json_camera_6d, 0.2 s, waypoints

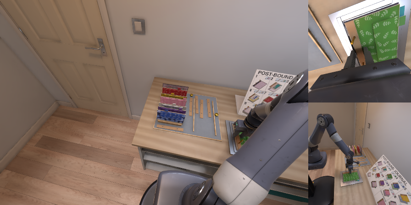R 481 188 747, 1 64 77, 98 16 -14, 27. Base. Camera 731, 0 -64 -77
{"arm": {"position": [0.481, 0.188, 0.747], "rotation": [0.215, -0.753, 0.623, 0.977, 0.162, -0.141], "gripper": 0.027}, "base": [0.000, 0.000, 0.000]}

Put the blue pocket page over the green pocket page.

{"arm": {"position": [0.472, 0.140, 0.692], "rotation": [0.223, -0.755, 0.616, 0.975, 0.168, -0.148], "gripper": 0.017}, "base": [0.000, 0.000, 0.000]}
